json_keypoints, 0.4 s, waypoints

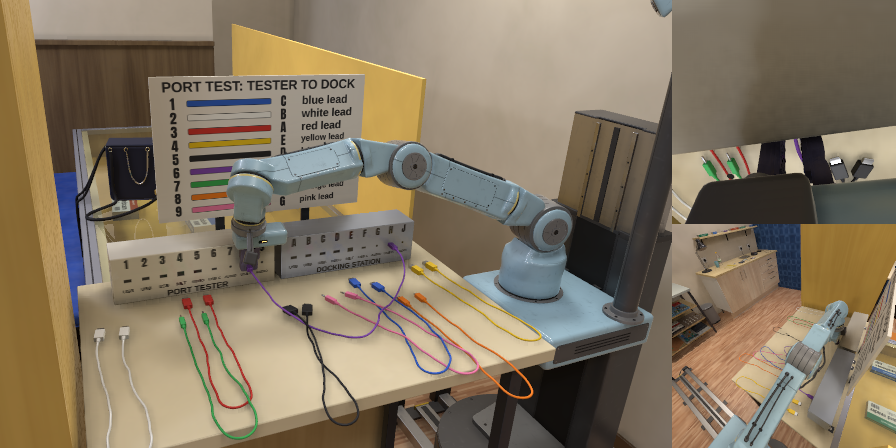R 760 -88 59, 1 -21 -98, -100 1 -1, 12. Base. Camera 1057 974 599, -39 -84 -38, -91 41 5
{"arm": {"points": [759.0, -62.9, 176.4, 776.1, -88.4, 59.3, 744.3, -88.2, 58.9]}, "base": [0.0, 0.0, 0.000]}

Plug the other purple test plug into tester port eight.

{"arm": {"points": [759.1, -62.0, 176.5, 783.7, -87.0, 59.4, 736.7, -86.4, 58.8]}, "base": [0.0, -0.1, 0.000]}
